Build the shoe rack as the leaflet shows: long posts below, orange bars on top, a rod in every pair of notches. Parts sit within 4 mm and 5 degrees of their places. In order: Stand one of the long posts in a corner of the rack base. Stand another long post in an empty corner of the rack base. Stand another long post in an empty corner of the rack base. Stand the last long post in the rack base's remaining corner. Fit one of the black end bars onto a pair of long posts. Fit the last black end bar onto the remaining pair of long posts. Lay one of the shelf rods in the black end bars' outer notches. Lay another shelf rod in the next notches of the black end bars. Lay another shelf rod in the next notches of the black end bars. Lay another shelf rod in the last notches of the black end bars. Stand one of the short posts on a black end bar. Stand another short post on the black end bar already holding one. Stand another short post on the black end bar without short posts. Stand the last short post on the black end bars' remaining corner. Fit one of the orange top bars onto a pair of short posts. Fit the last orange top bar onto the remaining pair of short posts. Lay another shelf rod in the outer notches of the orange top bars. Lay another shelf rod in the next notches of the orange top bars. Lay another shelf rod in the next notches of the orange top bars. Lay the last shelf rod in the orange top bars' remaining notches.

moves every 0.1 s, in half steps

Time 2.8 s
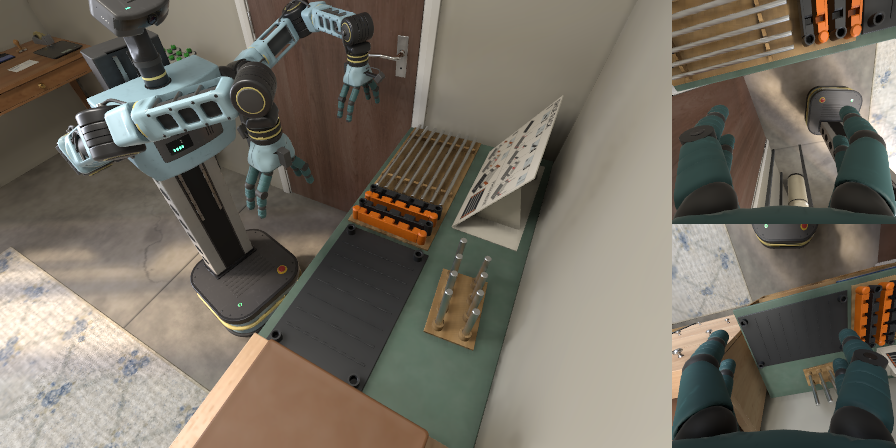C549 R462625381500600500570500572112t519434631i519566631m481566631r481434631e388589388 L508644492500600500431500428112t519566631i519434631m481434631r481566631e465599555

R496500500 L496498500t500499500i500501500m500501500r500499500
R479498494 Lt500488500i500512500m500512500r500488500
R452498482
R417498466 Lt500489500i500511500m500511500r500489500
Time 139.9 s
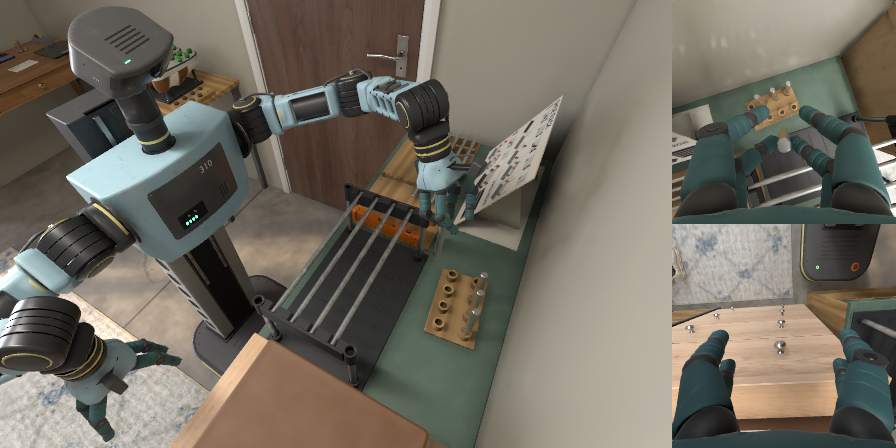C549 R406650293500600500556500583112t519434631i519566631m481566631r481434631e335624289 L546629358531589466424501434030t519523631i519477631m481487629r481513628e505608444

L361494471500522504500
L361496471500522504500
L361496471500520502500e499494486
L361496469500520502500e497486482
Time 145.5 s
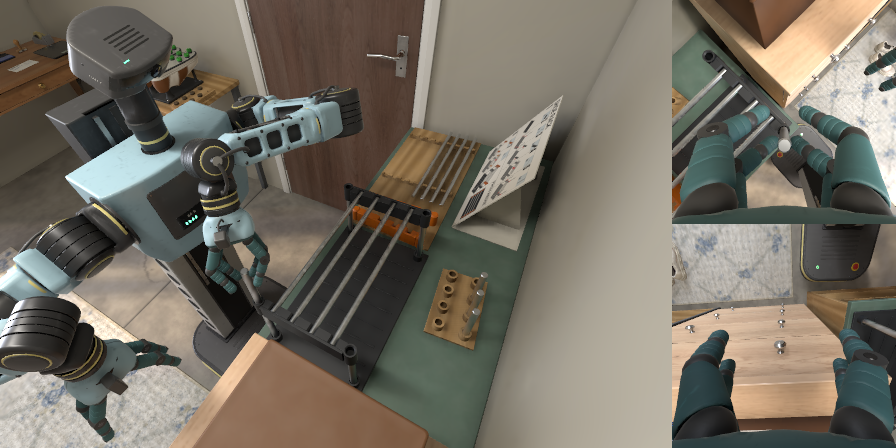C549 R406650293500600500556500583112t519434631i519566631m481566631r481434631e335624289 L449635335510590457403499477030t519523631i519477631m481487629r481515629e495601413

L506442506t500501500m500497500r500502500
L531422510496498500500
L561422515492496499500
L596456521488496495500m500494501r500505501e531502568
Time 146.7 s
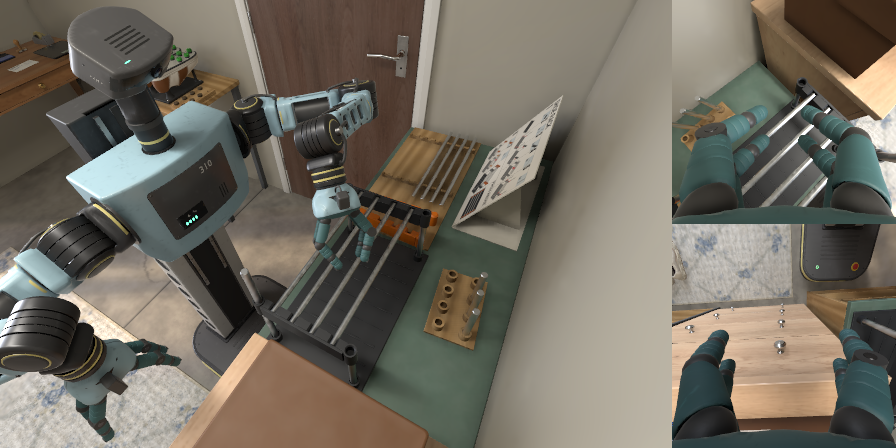C549 R406650293500600500555500583112t519434631i519566631m481566631r481434631e335624289 L499635344518577438404500471033t519525631i519475631m481475631r481524631e506614447

L635548530483494493500e496542577
L635548530483494491500e491540567
L635548528481494491500e490536557
L635548528481494493500
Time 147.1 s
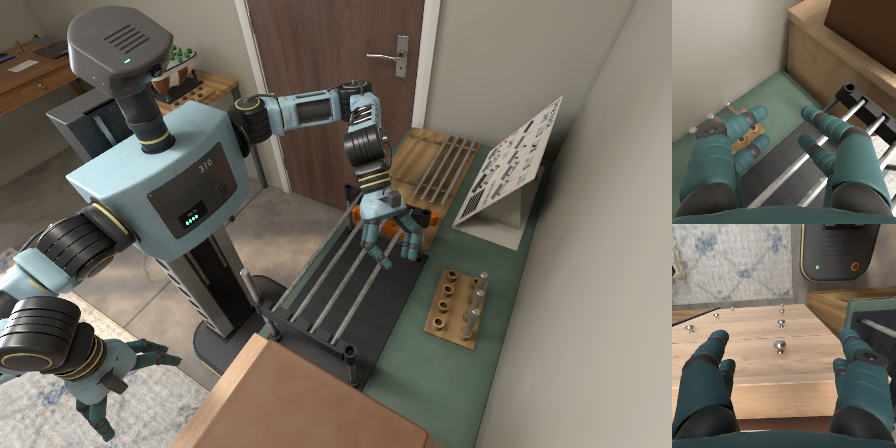C549 R406650293500600500555500583112t519434631i519566631m481566631r481434631e335624289 L522643348523570432405501468034t519525631i519475631m481475631r481524631e505621459

L635548528481496493500
L635548528481496493500
L635546528481494491500
L635546528481494493500
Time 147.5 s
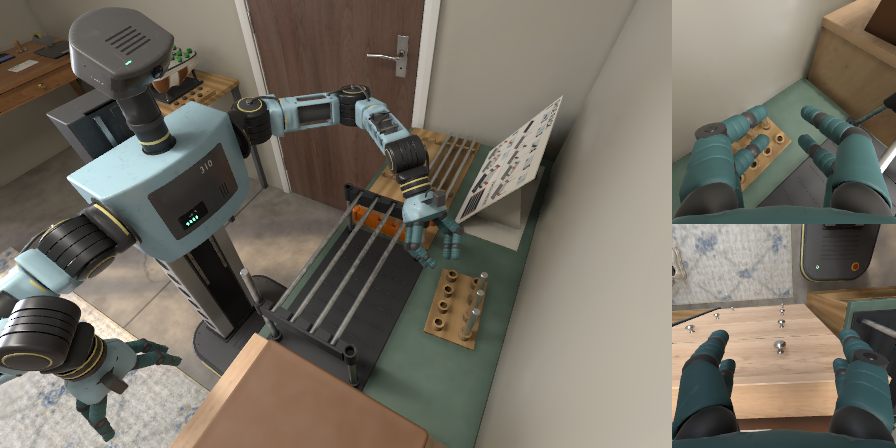C549 R406650293500600500556500583112t519434631i519566631m481566631r481434631e335624289 L545651352527562426406500466034t519525631i519475631m481475631r481524631e504627464

L635548528481494493500
L634550526481494493500
L628554524481494493500
L602564520485494493500
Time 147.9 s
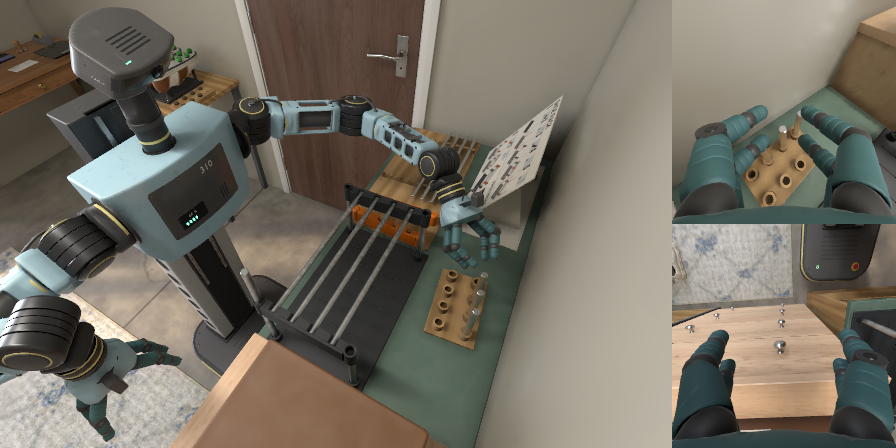C549 R406650293500600500556500583112t519434631i519566631m481566631r481434631e335624289 L567659356530553421407500464034t519525631i519475631m481475631r481524631e504633461

L571572515490494495500
L537556509
L514530503e501510486
L502510500
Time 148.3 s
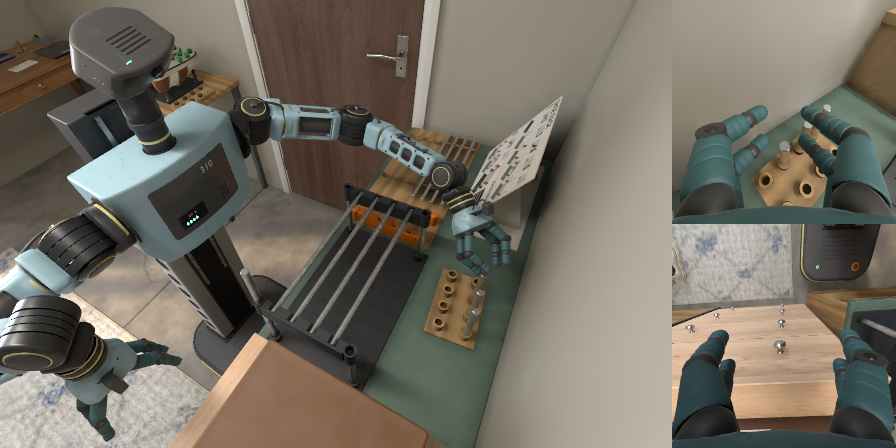C549 R406650293500600500556500583112t519434631i519566631m481566631r481434631e335624289 L574668358533550420407500462034t519525631i519475631m481475631r481524631e503638458

hold
hold
hold
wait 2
L498496498
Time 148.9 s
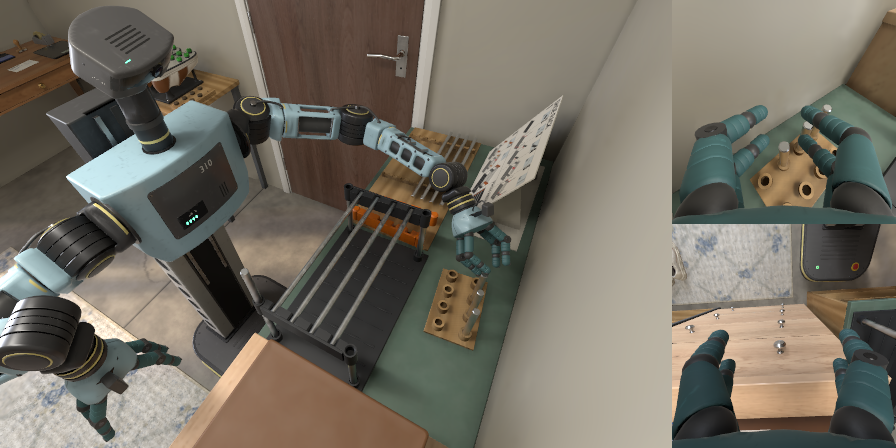C549 R406650293500600500556500583112t519434631i519566631m481566631r481434631e335624289 L574668357533550420408500462034t519525631i519475631m481475631r481524631e503638458

hold
L498496498
hold
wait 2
L498514502498502500500
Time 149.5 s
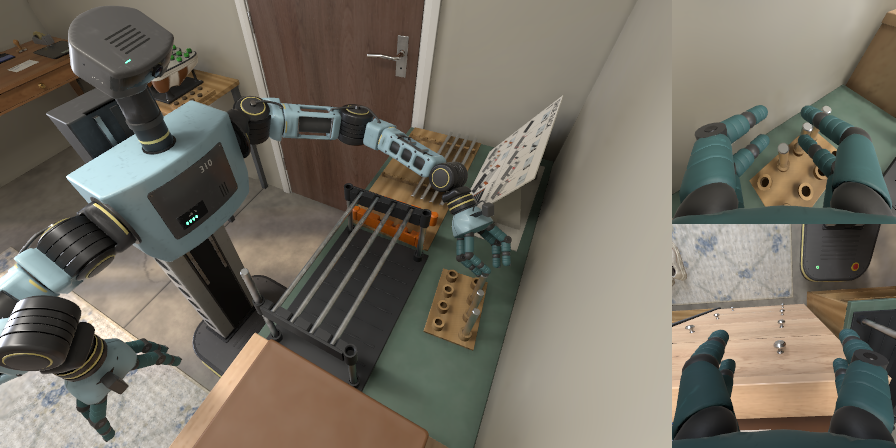C549 R406650293500600500556500583112t519434631i519566631m481566631r481434631e335624289 L574668357533550420408500462034t519525631i519475631m481475631r481524631e503637457

L498528502
L498536502
L498534502
L498532502
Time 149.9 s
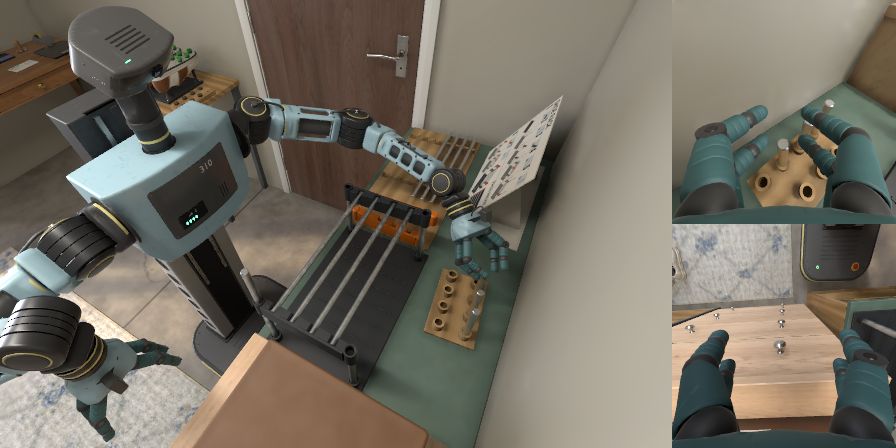C549 R406650293500600500556500583112t519434631i519566631m481566631r481434631e335624289 L574673357532549419407500463034t519525631i519475631m481475631r481524631e503640457

L498530502
L498520502
hold
hold
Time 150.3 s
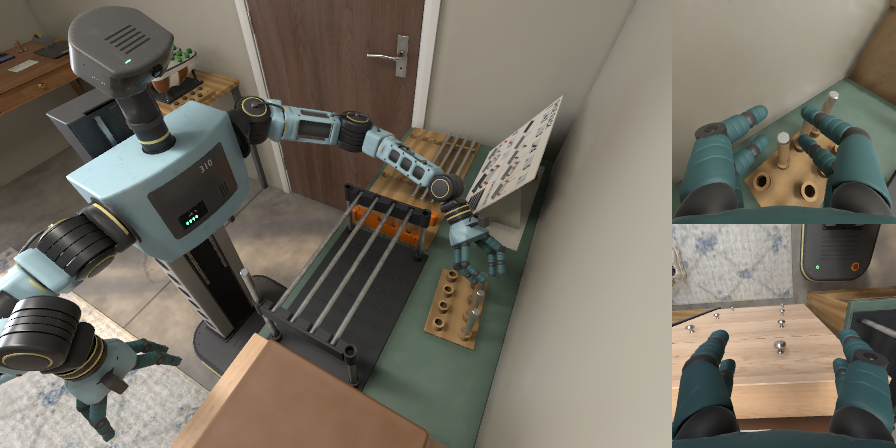C549 R406650293500600500556500583112t519434631i519566631m481566631r481434631e335624289 L574677357532549419407500463034t519525631i519475631m481475631r481524631e502642456

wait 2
Lt500498500i500502500m500508502r500491501
Lm500518494r500482494
Lm500518494r500482494
Lm500518493r500482493
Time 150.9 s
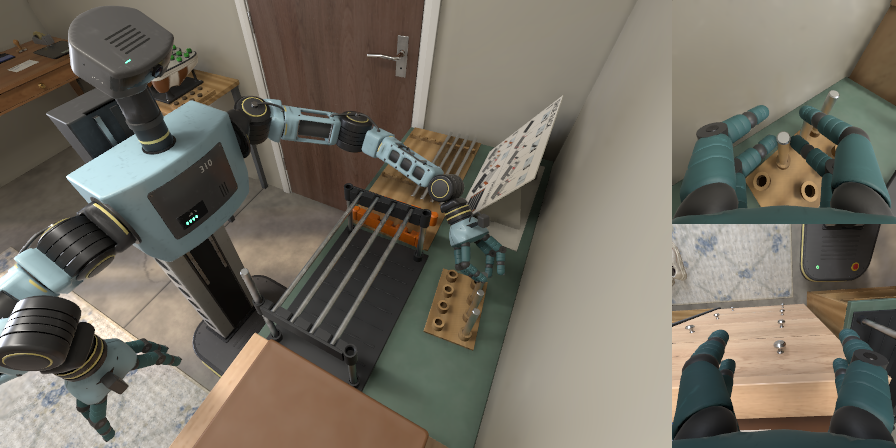C549 R406650293500600500556500583112t519434631i519566631m481566631r481434631e335624289 L574677357532549419407500463031t519523631i519477631m481485630r481514630e502642456

Lm500517492r500483492
hold
hold
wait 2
L498472500
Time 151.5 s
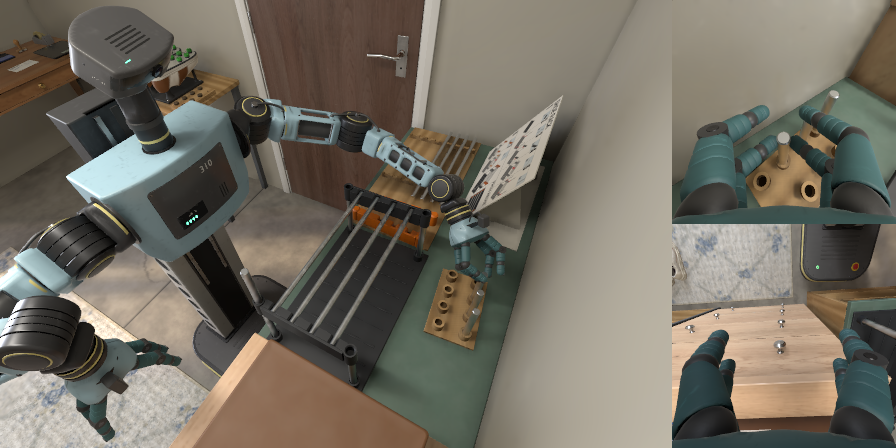C549 R406650293500600500556500583112t519434631i519566631m481566631r481434631e335624289 L574677357532549419407500463030t519523631i519477631m481486629r481513629e502642456

L498442500
L496406500
L492382499
L483366493e513440507
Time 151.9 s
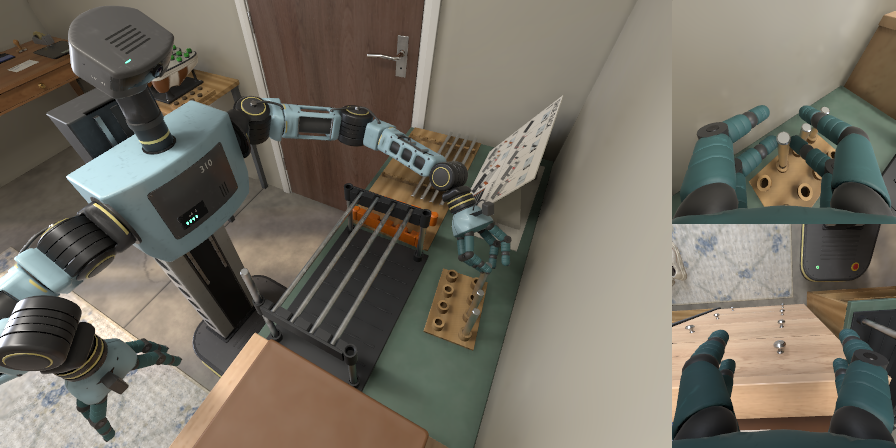C549 R406650293500600500556500583112t519434631i519566631m481566631r481434631e335624289 L574664357532549419407500463030t519523631i519477631m481486629r481513629e503637458

L473362486500502500500
L458366477
L441376466500504500500
L424390456
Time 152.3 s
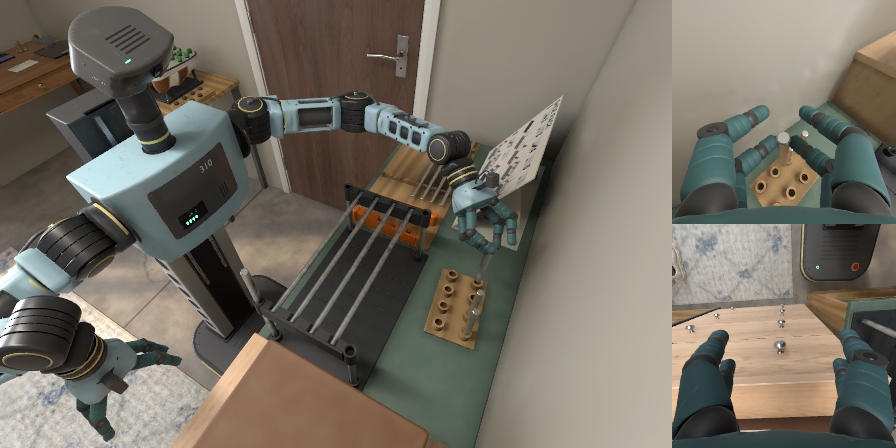C549 R406650293500600500556500583112t519434631i519566631m481566631r481434631e335624289 L568642353532549419407500463030t519523631i519477631m481486629r481513629e505628458

L409406445500504500500
L397426438500504500500
L388444432500506500500e506472473
L384462429e504476472
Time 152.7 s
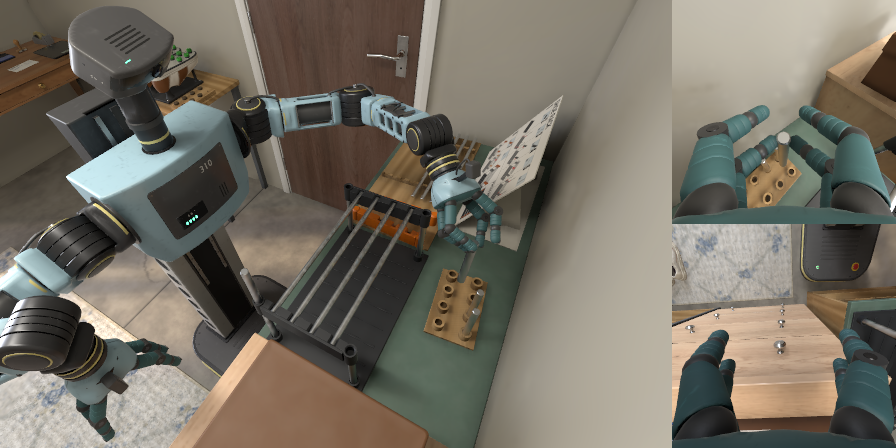C549 R406650293500600500556500583112t519434631i519566631m481566631r481434631e335624289 L552629343530550419406500465030t519523631i519477631m481486629r481513629e506622456

L380476427500506500500e505480461
L380486427e504486454
L378490427500506500500e504488446
L378492427500506502500e502486442
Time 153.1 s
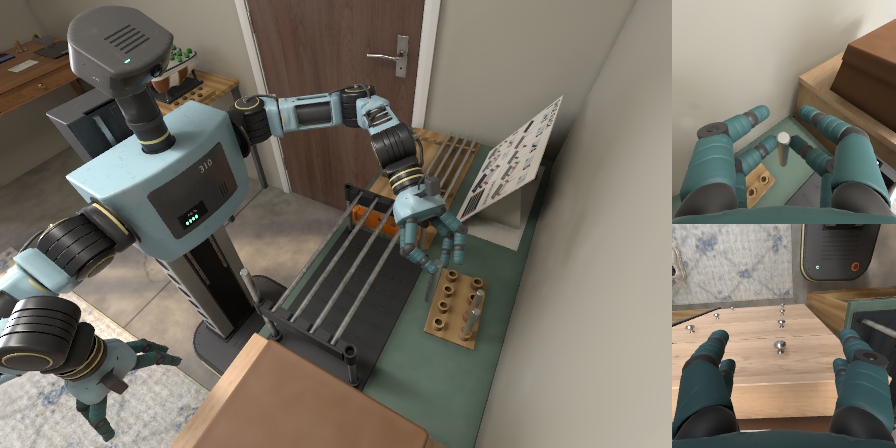C549 R406650293500600500556500583112t519434631i519566631m481566631r481434631e335624289 L532626331528550418405500468030t519523631i519477631m481487629r481513629e506619449

L378492425500506502500
L378494427500506500500
L380492429498506500500
L395494438
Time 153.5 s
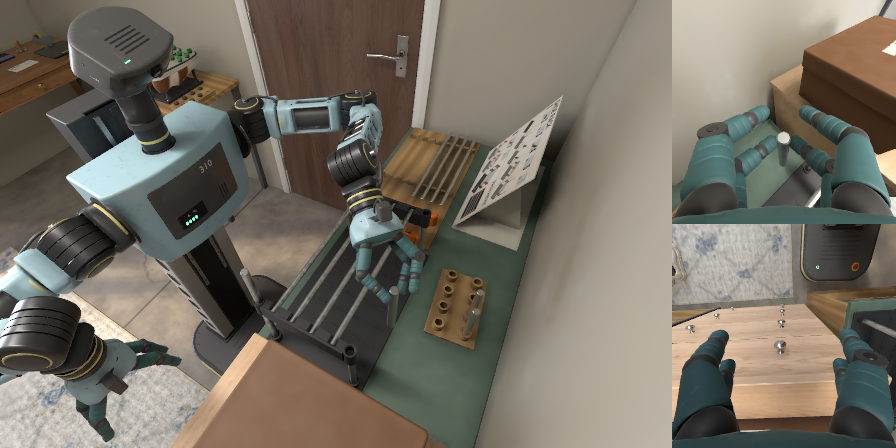C549 R406650293500600500556500583112t519434631i519566631m481566631r481434631e335624289 L515625319526550417405500470030t519523631i519477631m481487629r481513629e506617437

L416494452498504500500e490490443
L448496472e491486461
L475496488500502500500e494490480
Re498494498 L492496499
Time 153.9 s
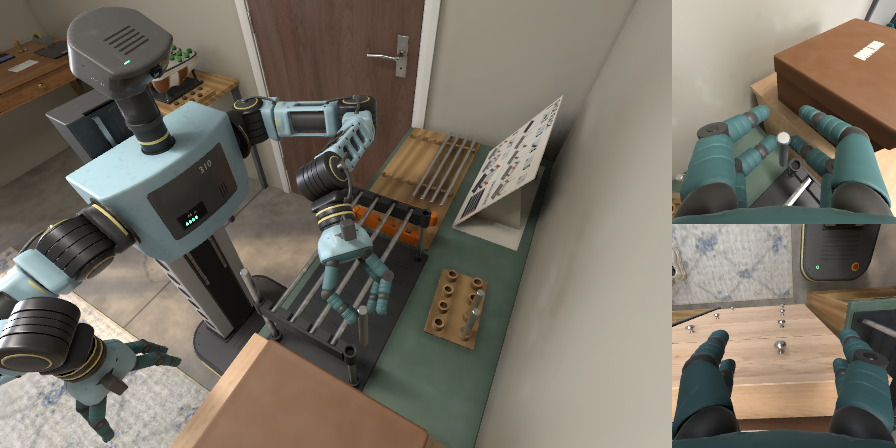C549 R406650293500600500556500583112t519434631i519566631m481566631r481434631e335624289 L501624311524550417404500472030t519523631i519477631m481487629r481513629e504615429

hold
hold
hold
hold
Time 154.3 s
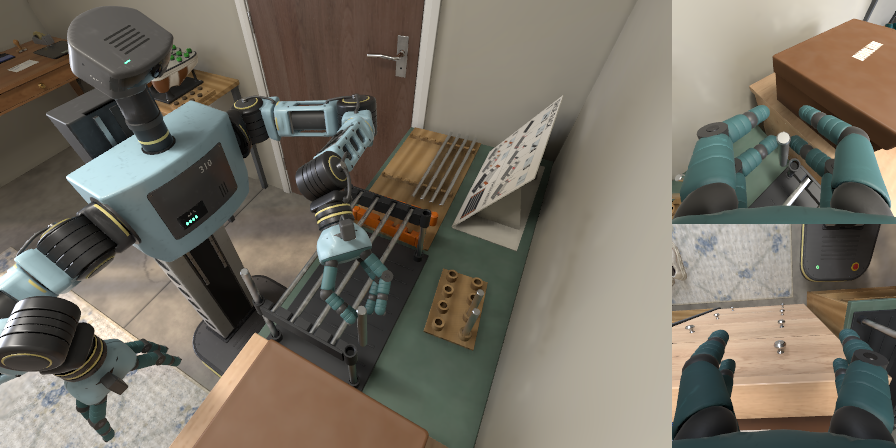C549 R406650293500600500555500583112t519434631i519566631m481566631r481434631e335623289 L501624311524550417404500472030t519523631i519477631m481487629r481513629e504615429

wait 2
L500500504
L500500506
hold
L500500506
hold
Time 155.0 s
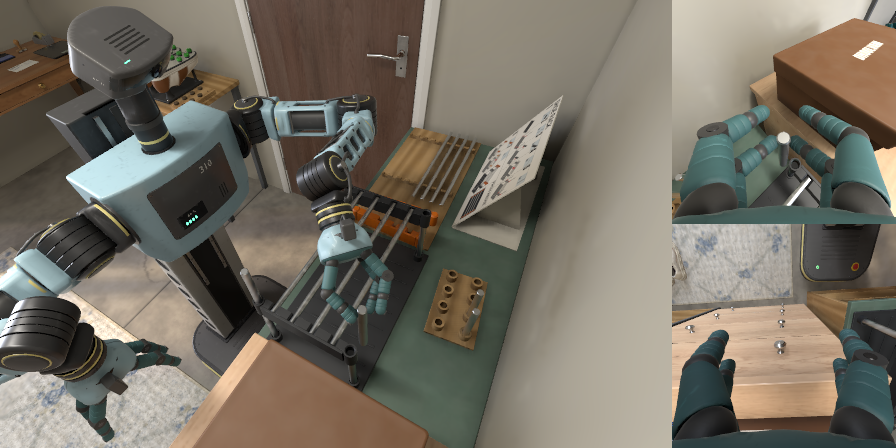C549 R406650293500600500556500583112t519434631i519566631m481566631r481434631e335623289 L501624311524550417404500472030t519523631i519477631m481487629r481513629e505615430

hold
hold
L484498499
L472498496500498498500
L463500495
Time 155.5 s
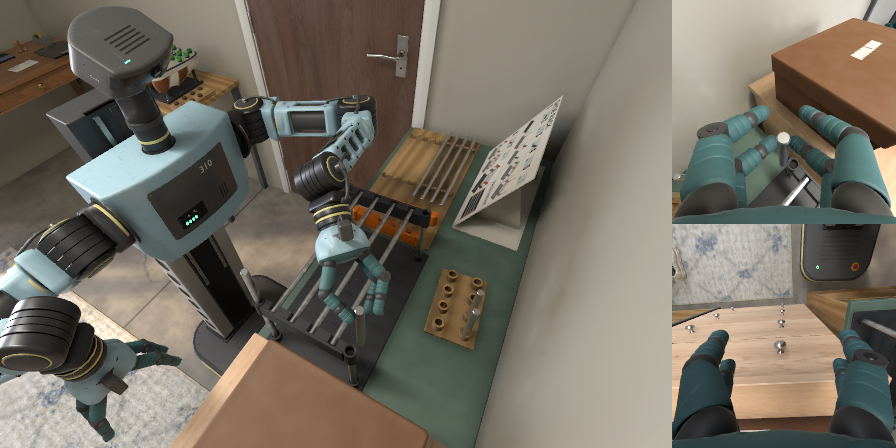C549 R406650293500600500556500583112t519434631i519566631m481566631r481434631e335623289 L500624311524550417404500472030t519523631i519477631m481487629r481513629e504615429

L465502495
L476506496
L486510499
L494514502
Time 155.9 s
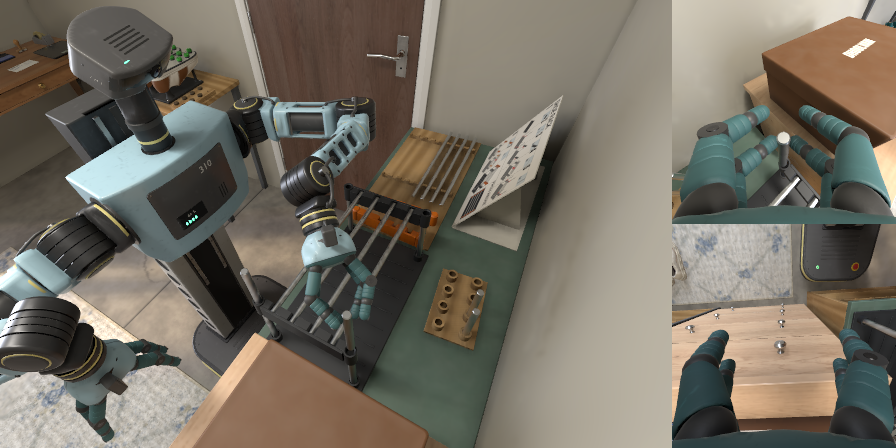C549 R406650293500600500556500583112t519434631i519566631m481566631r481434631e335623289 L495625310525550417404501471030t519523631i519477631m481487629r481513629e504615427

L496518502
L498524502
L498528502
L500528504
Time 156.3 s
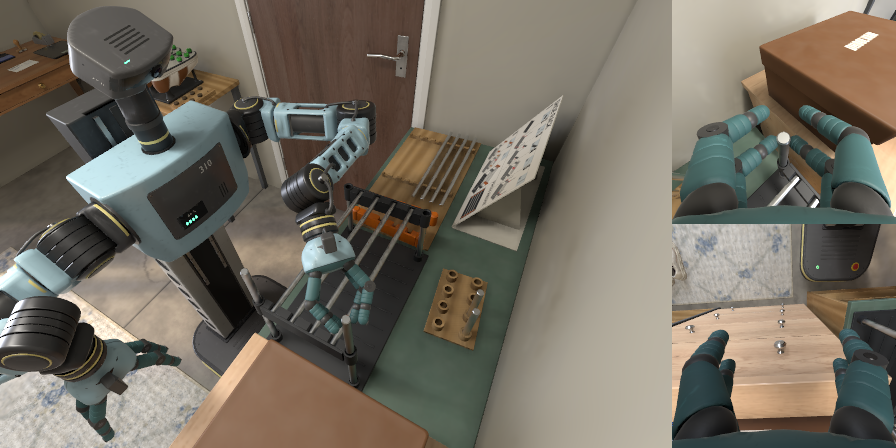C549 R406650293500600500556500583112t519434631i519566631m481566631r481434631e335623289 L495629309525550417404501471030t519523631i519477631m481487629r481513629e504617427

L500526504
L500518504
L500510504
hold
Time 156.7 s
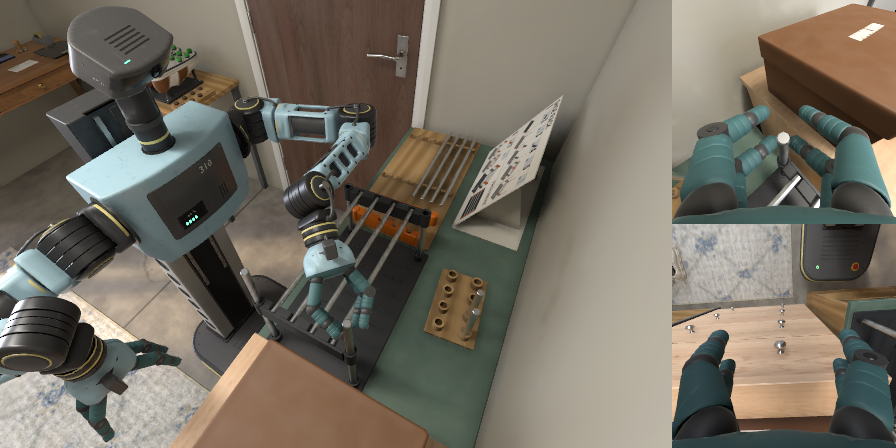C549 R406650293500600500556500583112t519434631i519566631m481566631r481434631e335623289 L495633310525550417404501471030t519523631i519477631m481487629r481513629e504619427

L498502502
L498500502
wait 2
Lm500513494r500487494
L500494504m500504498r500496498
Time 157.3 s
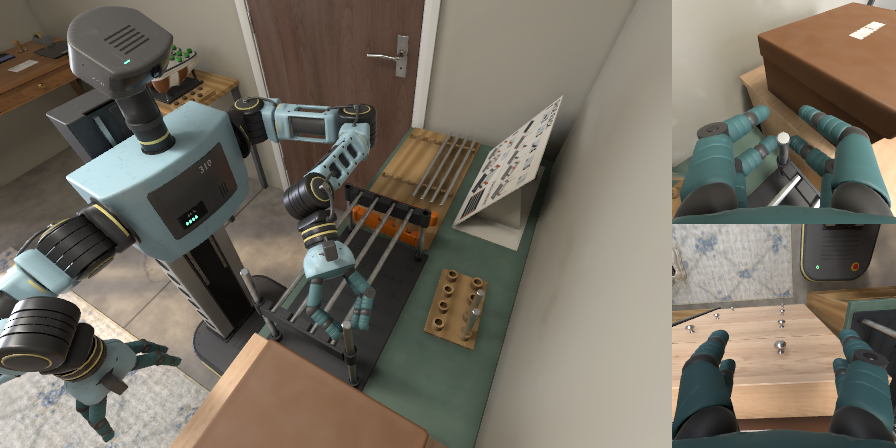C549 R406650293500600500556500583112t519434631i519566631m481566631r481434631e335623289 L495633310525550417404501471030t519523631i519477631m481486629r481513629e504620427

L500472504t500501500i500499500m500499500r500501500
L504446506t500503500i500497500m500497500r500503500
L525428516498496500500t500501500i500498500e501466512
L552430530498492500500e504466528
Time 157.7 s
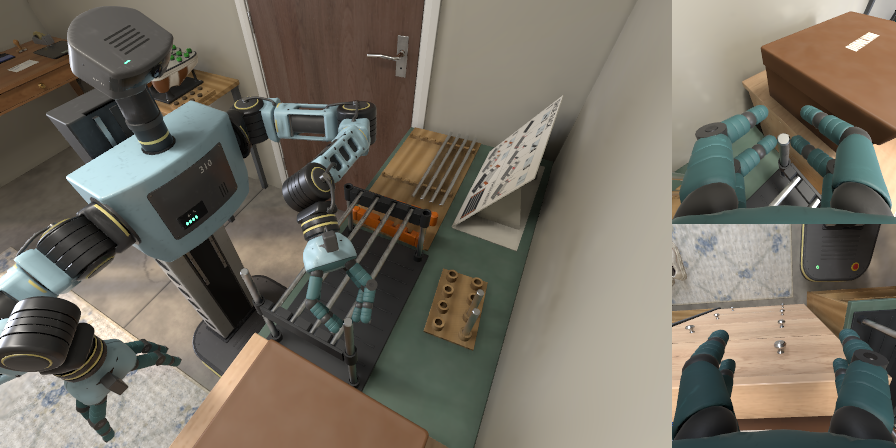C549 R406650293500600500556500583112t519434631i519566631m481566631r481434631e335623289 L496627310525550417404500471033t519525631i519475631m481484629r481516629e504617427

L582468544500488500500m500494501r500506501
L598510553500484500500m500493501r500507501
L609546556500482500500t500501500m500493501r500507501
L609562558500482500500m500495501r500505501
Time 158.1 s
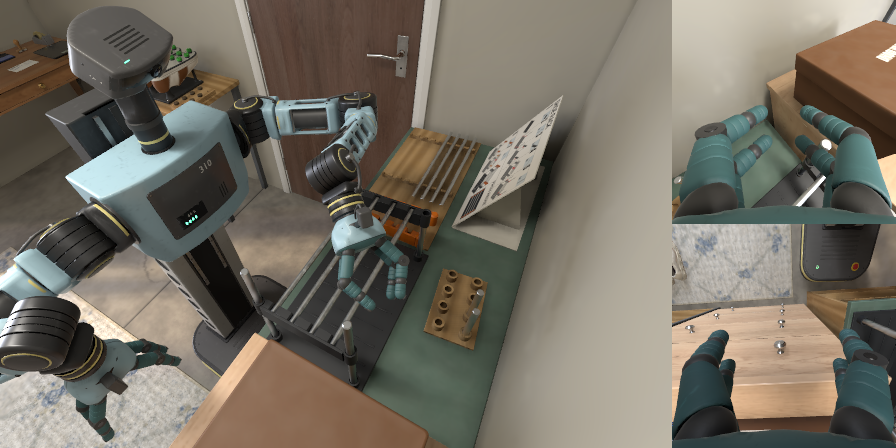C549 R406650293500600500555500583112t519434631i519566631m481566631r481434631e335623289 L511625318532549419407500464033t519524631i519475631m481478630r481522630e506617435

L609566558500482500500e506534556
L609566558500482500500r500502501e504526554
L609568558500482500500m500499501
L609568558500484500500
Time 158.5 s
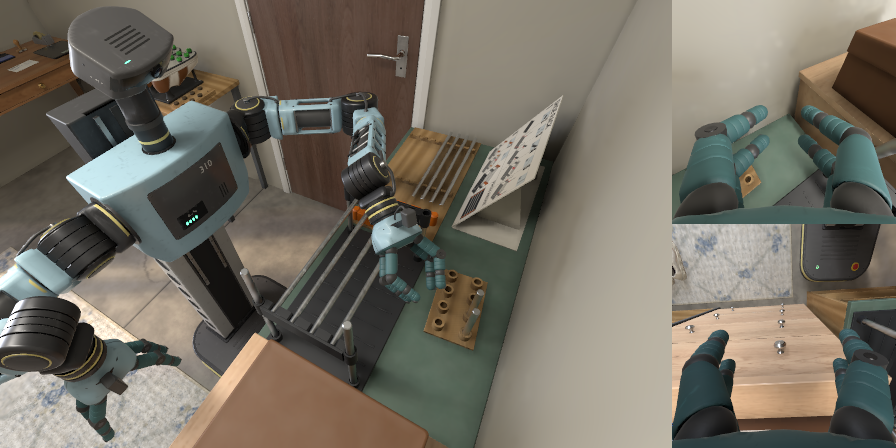C549 R406650293500600500556500583112t519434631i519566631m481566631r481434631e335624289 L527635326539549422410500456034t519525631i519475631m481475631r481524631e506622445

L609568556500484500500
L609568556500482500500
L609566556500482500500e496522526
L607568558500482500500e496520522
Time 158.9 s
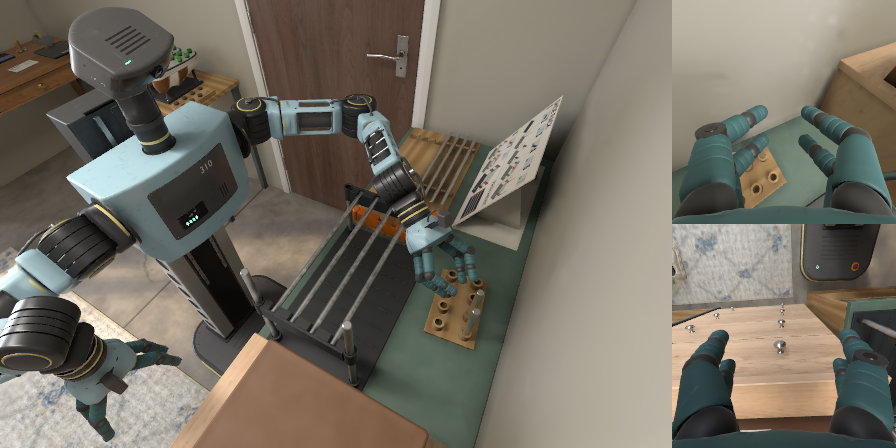C549 R406650293500600500556500583112t519434631i519566631m481566631r481434631e335624289 L548648336546550427416500446034t519525631i519475631m481475631r481525631e506627451

L607568558500482500500e497520512
L601572554500484500500e496524506
L579580542500486500500e496530498
L554580530500490498500e496528496
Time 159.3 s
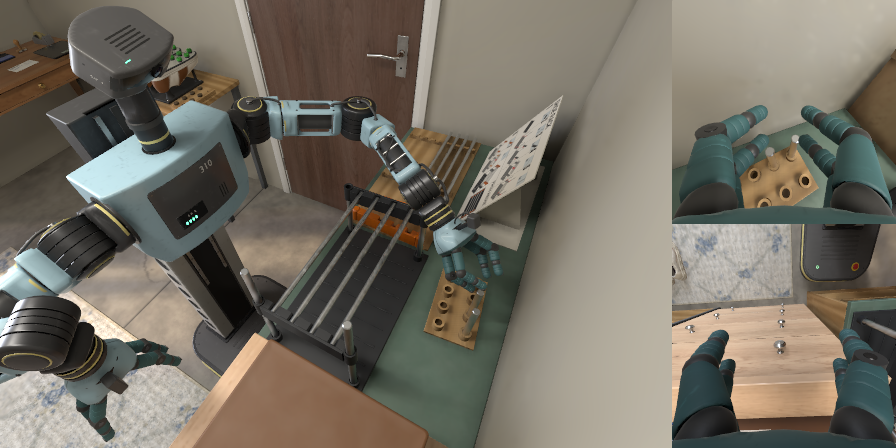C549 R406650293500600500555500583112t519434631i519566631m481566631r481434631e335623289 L565660344553550431421499439034t519525631i519475631m481475631r481525631e505630453

L527558516e498520494
L509532507e500510494
Le500506496
hold
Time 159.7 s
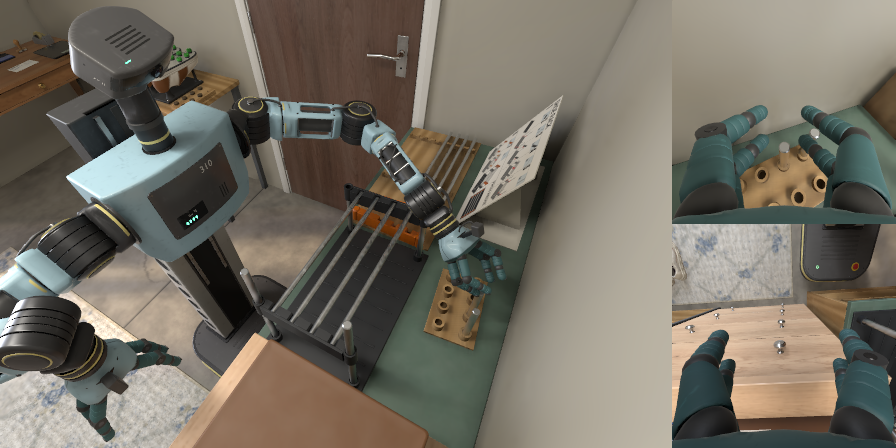C549 R406650293500600500556500583112t519434631i519566631m481566631r481434631e335624289 L569668346555549432422500437034t519525631i519475631m481475631r481525631e505633452

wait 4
L498498500
hold
L498498500
hold
hold
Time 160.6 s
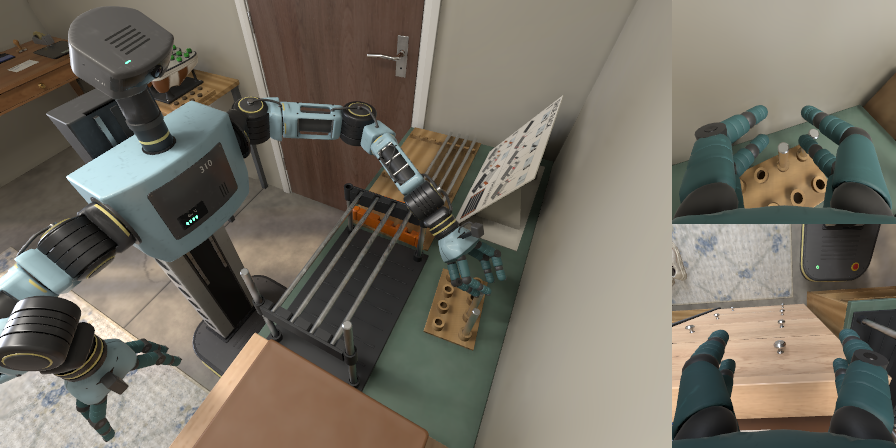C549 R406650293500600500556500583112t519434631i519566631m481566631r481434631e335624289 L569668346555549433422500437034t519525631i519475631m481475631r481525631e505633452

L498512502
L498526500
L498536500
L500534502
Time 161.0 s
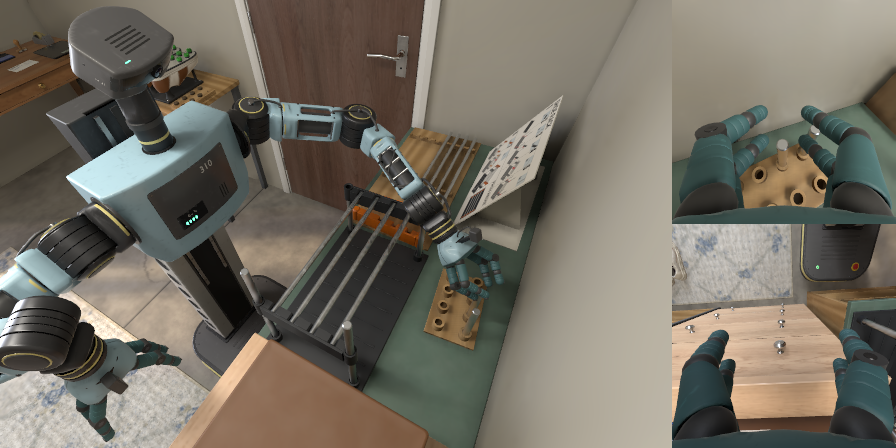C549 R406650293500600500556500583112t519434631i519566631m481566631r481434631e335624289 L569672346555549432422500437034t519525631i519475631m481475631r481525631e505635451

L500532504
L498528502
L498520502
hold
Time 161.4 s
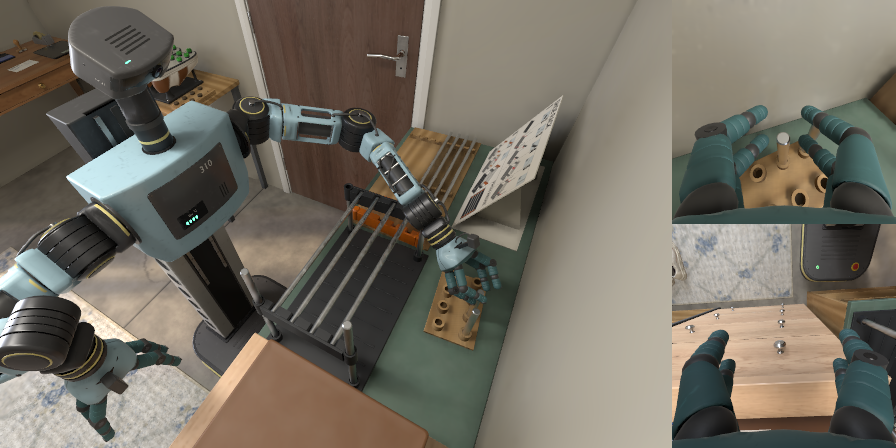C549 R406650293500600500556500583112t519434631i519566631m481566631r481434631e335624289 L569677346555549433422500437034t519525631i519475631m481475631r481525631e504637451

hold
hold
Lt500497500i500502500m500509500r500492500
Lm500516496r500484496
Lm500518494r500482494
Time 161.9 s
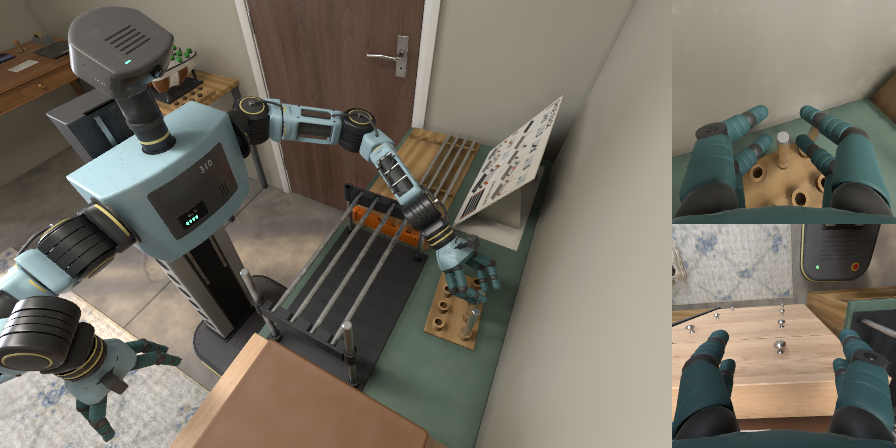C549 R406650293500600500556500583112t519434631i519566631m481566631r481434631e335624289 L569677346555549433422500437031t519523631i519476631m481481631r481519631e504638451

Lm500518493r500482493
Lm500517492r500483492
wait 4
L498472502
L498442502
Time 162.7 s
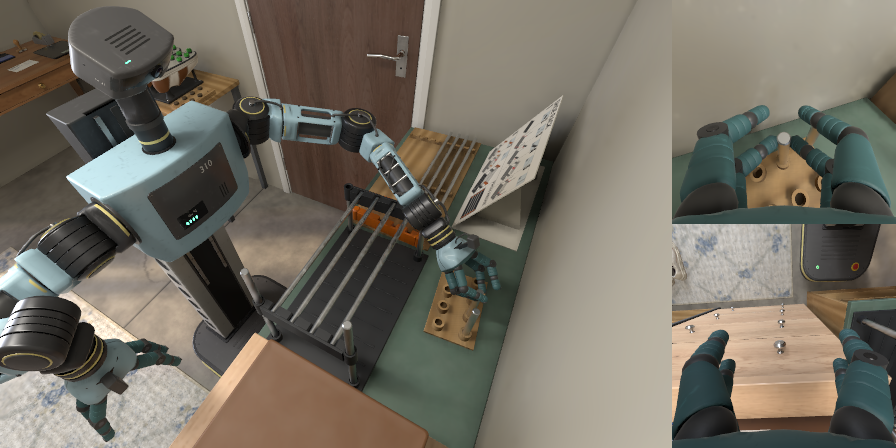C549 R406650293500600500556500583112t519434631i519566631m481566631r481434631e335624289 L569676346555549433422500437029t519522631i519477631m481487629r481513629e504637451

L496406504
L493382509e507448515
L488368521e506438526
L478366532
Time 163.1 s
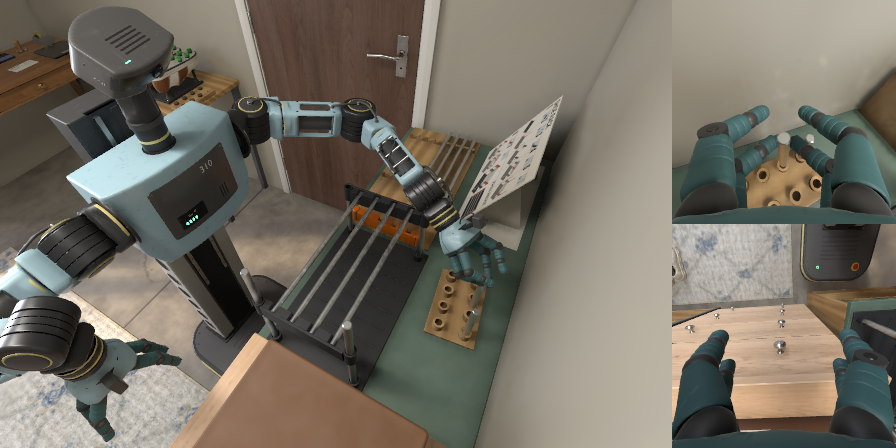C549 R406650293500600500556500583112t519434631i519566631m481566631r481434631e335624289 L568659347555549433423500437029t519522631i519477631m481487629r481513629e505630454

L468374551500502502500
L457384568
L446400584500504502500
L437416597
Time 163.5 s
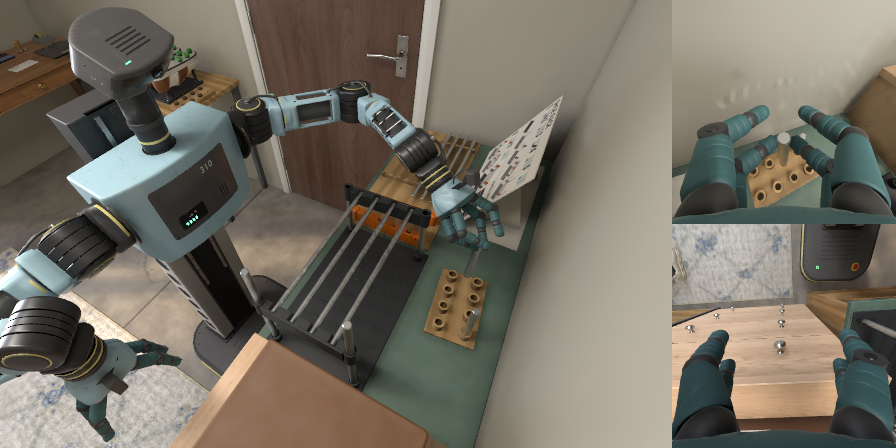C549 R406650293500600500556500583112t519434631i519566631m481566631r481434631e335624289 L562639357554549432422500437029t519522631i519477631m481487629r481513629e504623465

L430434606502504500500
L426448612502504500500
L425456614500506502500
L426462612
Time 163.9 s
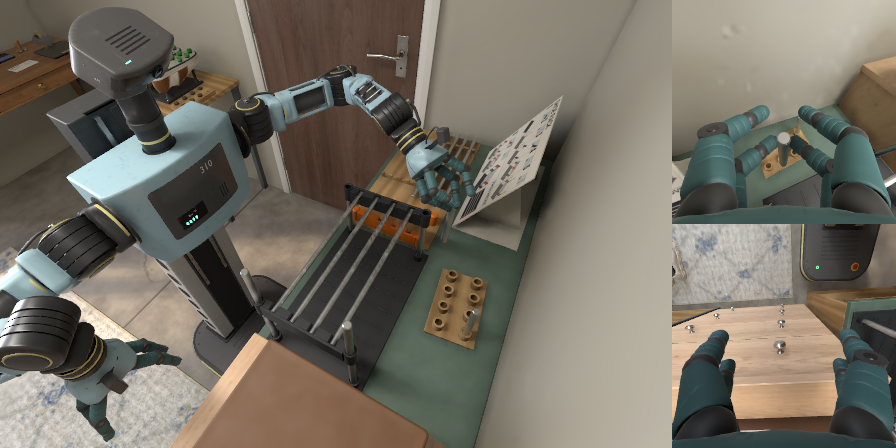C549 R406650293500600500556500583112t519434631i519566631m481566631r481434631e335624289 L552630372553549431421500439029t519522631i519477631m481487629r481513629e495620482

L435468599500504502500
L446476578502504502500
L466486549
hold
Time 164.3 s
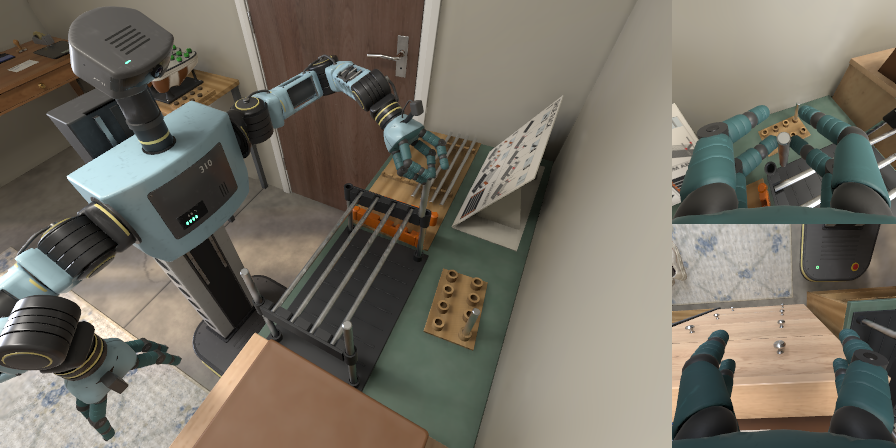C549 R406649293500600500556500583112t519434631i519566631m481566631r481434631e335624289 L541624389551550430420500440029t519522631i519477631m481487629r481513629e485619495

L495498508
hold
hold
hold
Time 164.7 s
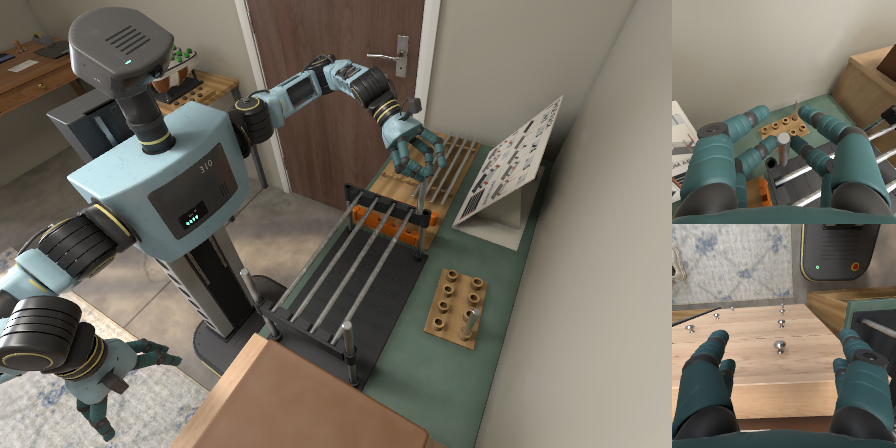C549 R406650293500600500556500583112t519434631i519566631m481566631r481434631e335624289 L540624389551550430419499441029t519522631i519477631m481487629r481513629e484619496

L509498511498500498500
L521498518
L528500522
L526502520
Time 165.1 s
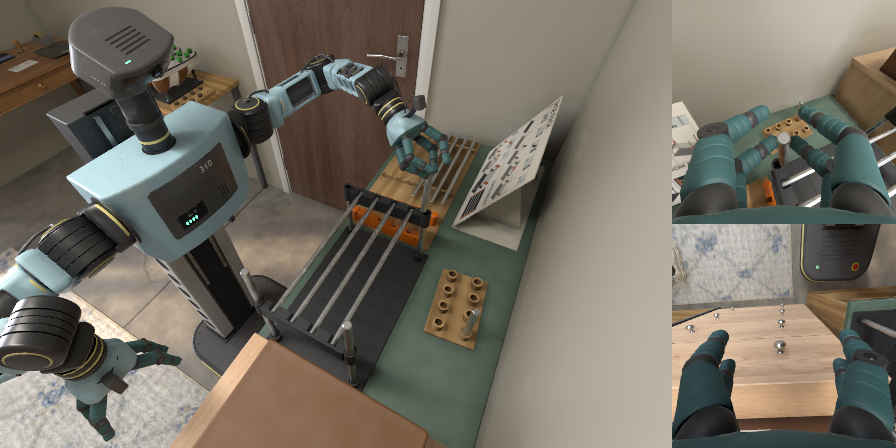C549 R406650293500600500556500583112t519434631i519566631m481566631r481434631e335624289 L543624392551549430419499441029t519522631i519477631m481487629r481513629e483619496

L517506515
L509510509
L502514506
L498520502
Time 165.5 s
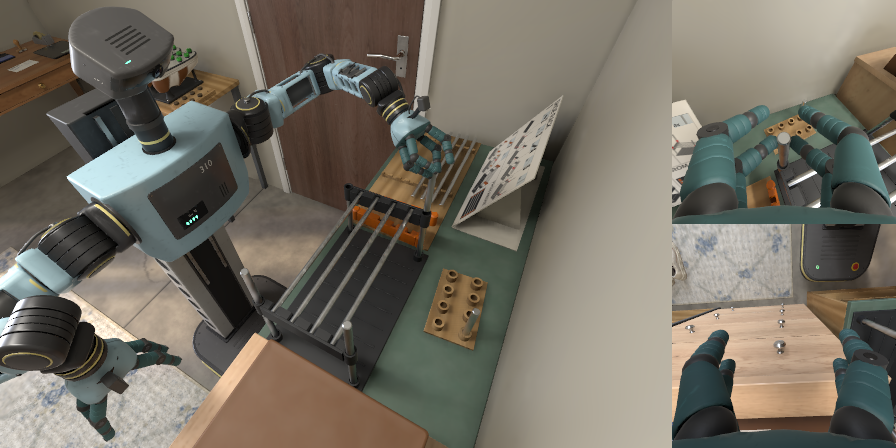C549 R406650293500600500556500583112t519434631i519566631m481566631r481434631e335624289 L545626393551549430419499441029t519522631i519477631m481487629r481513629e482620497

L498524502
L498528502
L498528502
L498526500
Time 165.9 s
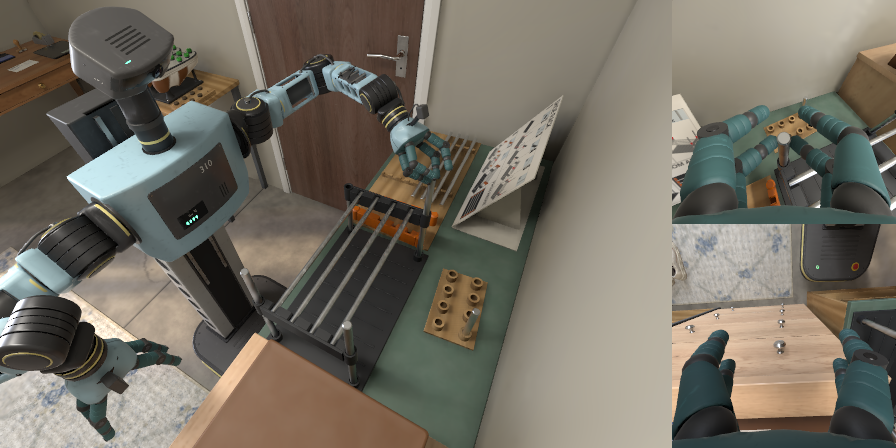C549 R406650293500600500556500583112t519434631i519566631m481566631r481434631e335624289 L545630394551549430419500441029t519522631i519477631m481487629r481513629e482620498

L498518500
L498512500
hold
hold
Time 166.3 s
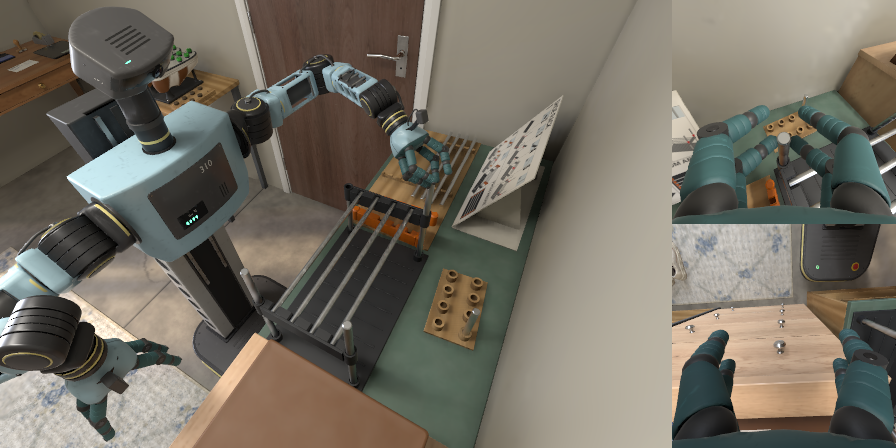C549 R406650293500600500556500583112t519434631i519566631m481566631r481434631e335624289 L545633393551549430419499441029t519522631i519477631m481487629r481513629e481620498

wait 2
Lm500508497r500492497
L498494502m500500501r500501500
L498472500t500502500i500498500m500498500r500502500
L500448496m500497500r500503500
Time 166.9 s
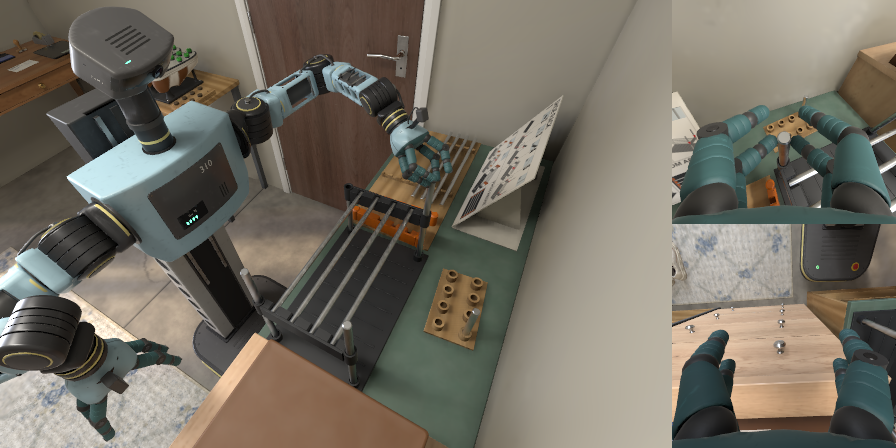C549 R406650293500600500556500583112t519434631i519566631m481566631r481434631e335624289 L545631393551549430419499441031t519523631i519476631m481485630r481515629e481620498

L506428473
L514428447m500497500r500502500e554486444
L524462416500498500500m500494501r500506501
L530504395t500501500m500493501r500507501
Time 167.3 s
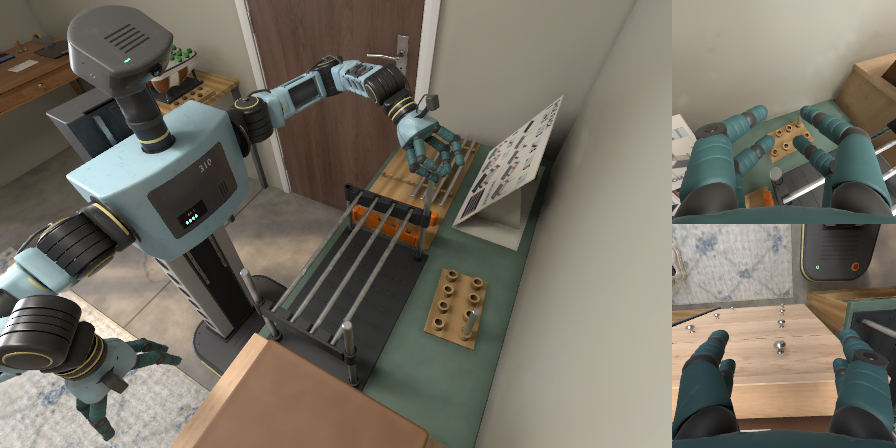C549 R406650293500600500555500583112t519434631i519566631m481566631r481434631e335623289 L548622384551550430419499441033t519524631i519475631m481481630r481519629e489618491

L533540385500496498500m500494501r500506502
L533556383500496498500m500496501r500504501
L533562383500496498500
L531564385e546514398
